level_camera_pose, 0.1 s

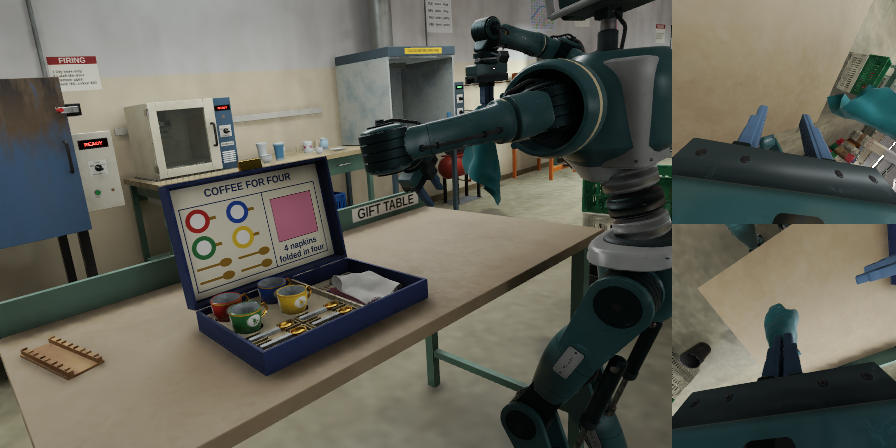R 416 59 1396, -1 100 1, -90 0 -44, 2. L 234 257 1268, 47 77 44, 56 -64 52, 46. Base. Camera 449, -2 24 97, 100 10 0
R604515599499600501410500456002 L558564567547577544556436552046 B500500500

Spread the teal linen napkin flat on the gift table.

R604533599500600501410500456000
